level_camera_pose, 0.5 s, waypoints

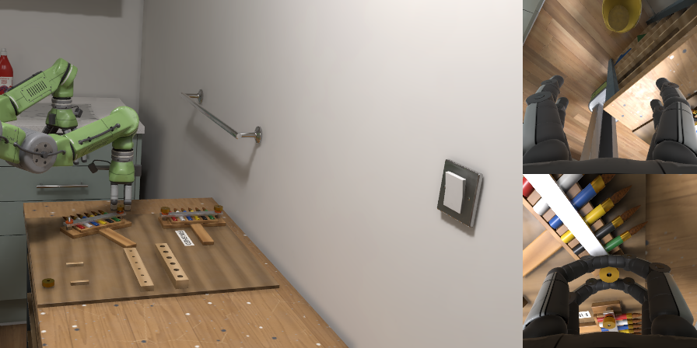R -335 656 1800, 0 100 0, -21 0 98, 0, tips 18 -4 131, 18 2 131, -18 4 131, -18 -4 131. L -568 576 2032, 0 100 0, 90 0 -44, 126, tips 18 74 147, 18 -74 147, -18 -74 147, -18 74 147. Base. Camera 701, 3 27 96, 100 -9 0
R416664700500600500479500598000t500500500i500500500m500500500r500500500 L358644758500600500590500456126t500500500i500500500m500500500r500500500 B500500500

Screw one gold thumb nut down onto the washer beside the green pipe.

R416664700500600500579500561000t500510493i500486489m500484488r500516488
